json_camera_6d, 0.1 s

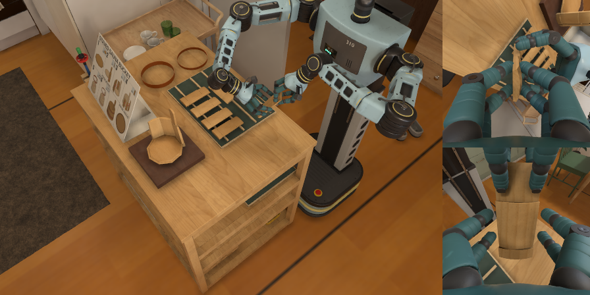R 179 -173 1451, 86 37 35, -13 82 -56, 62, tips 19 -38 131, 19 40 131, -19 40 131, -19 -38 131. L 219 -193 1406, -50 41 76, -86 -36 -36, 4, tips 19 10 131, 19 -9 131, -19 -10 131, -19 10 131. Base. Camera 1328, -5 -57 -82
{"right": {"position": [0.179, -0.173, 1.451], "rotation": [0.492, -0.432, -0.756, -0.133, 0.821, -0.556], "gripper": 0.062, "thumb": [0.019, -0.038, 0.131], "index": [0.019, 0.040, 0.131], "middle": [-0.019, 0.040, 0.131], "ring": [-0.019, -0.038, 0.131]}, "left": {"position": [0.219, -0.193, 1.406], "rotation": [-0.130, 0.836, -0.533, -0.858, -0.364, -0.362], "gripper": 0.004, "thumb": [0.019, 0.010, 0.131], "index": [0.019, -0.009, 0.131], "middle": [-0.019, -0.010, 0.131], "ring": [-0.019, 0.010, 0.131]}, "base": [0.000, 0.000, 0.000]}

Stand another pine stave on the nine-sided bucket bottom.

{"right": {"position": [0.153, -0.185, 1.445], "rotation": [0.502, -0.429, -0.751, -0.124, 0.824, -0.553], "gripper": 0.069, "thumb": [0.019, -0.043, 0.131], "index": [0.019, 0.042, 0.131], "middle": [-0.019, 0.043, 0.131], "ring": [-0.019, -0.043, 0.131]}, "left": {"position": [0.223, -0.194, 1.398], "rotation": [-0.113, 0.838, -0.534, -0.860, -0.352, -0.370], "gripper": 0.000, "thumb": [0.018, -0.006, 0.123], "index": [0.019, 0.016, 0.117], "middle": [-0.019, 0.013, 0.118], "ring": [-0.019, -0.013, 0.118]}, "base": [0.000, 0.000, 0.000]}
